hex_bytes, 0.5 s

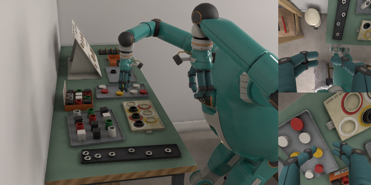R -54 588 1415, 0 100 -1, -27 -1 -96, 40, tips 0 -29 146, 12 28 147, -12 28 147. L 181 385 869, 0 100 0, -19 0 98, 29, tips 0 23 129, 12 -22 131, -12 -22 131. Base. Camera 651, 1 40 92, 100 -2 0

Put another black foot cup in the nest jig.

5122CE7F88007F7835AD7800800800800800800800800800800800800800800800C66800800800800800800800800800800800800
